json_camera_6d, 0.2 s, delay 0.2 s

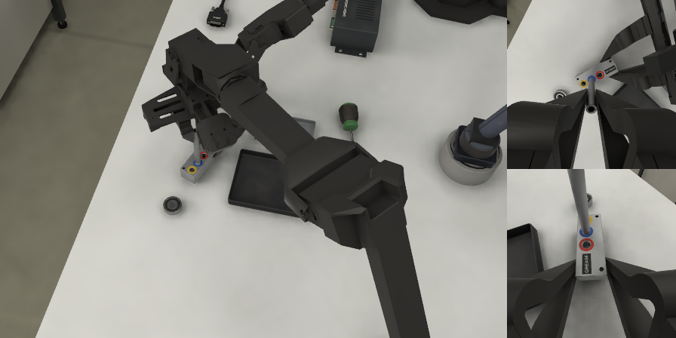R -78 -39 1043, -38 88 27, -85 -45 27, 29. L -95 -53 946, -4 53 85, 90 -35 26, 9. Camera 1777, 3 -54 -84
{"right": {"position": [-0.078, -0.039, 1.043], "rotation": [-0.357, 0.130, -0.925, -0.853, -0.449, 0.266], "gripper": 0.029}, "left": {"position": [-0.095, -0.053, 0.946], "rotation": [-0.440, -0.770, 0.461, 0.897, -0.355, 0.263], "gripper": 0.009}}

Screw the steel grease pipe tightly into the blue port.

{"right": {"position": [-0.078, -0.039, 1.043], "rotation": [-0.356, 0.130, -0.925, -0.853, -0.449, 0.266], "gripper": 0.024}, "left": {"position": [-0.095, -0.053, 0.946], "rotation": [-0.223, -0.831, 0.509, 0.974, -0.169, 0.151], "gripper": 0.004}}
